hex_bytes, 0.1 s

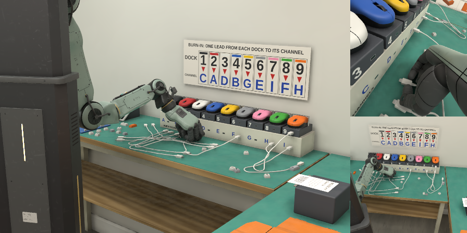R 67 553 1818, 16 93 32, 80 7 -59, 6, tips 22 39 129, 24 74 131, 8 52 90, -14 49 80. Base. Camera 552, 0 24 97, 100 0 0

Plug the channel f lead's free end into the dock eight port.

800800800800800800F2880080080080380C7FC800800800800800800800800800
